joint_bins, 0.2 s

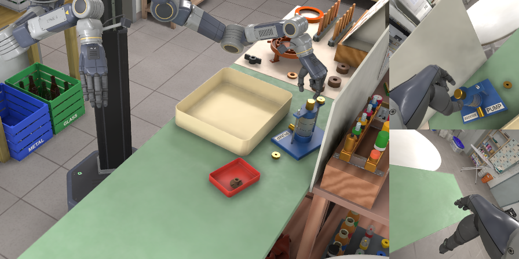R joints 17 99 -61 77 60 -100 52, 573 -56 394, 0 0 -100, 100 0 0, 96, tips 15 -12 123, 21 106 124, 4 106 125, -13 107 122, -28 104 102. L joints 77 66 -38 65 43 -82 -4, 449 666 228, 0 0 -100, -85 -53 0, 26, tips 15 -18 124, 15 -75 126, 7 -43 74, -10 -40 64, -21 -40 58. Torso joints 594. Base. Camera 1816 -83 1268, -75 19 -64, 21 98 5

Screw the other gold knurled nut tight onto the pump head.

128 128 128 128 128 128 128 255 128 128 128 128 128 128 128 128 128 128 128 128 128 128 128 122 116 120 157 115 121 156 69 128 128 128 128 128 128 128 128 128 128 128 129 127 128 129 129 128 128 128
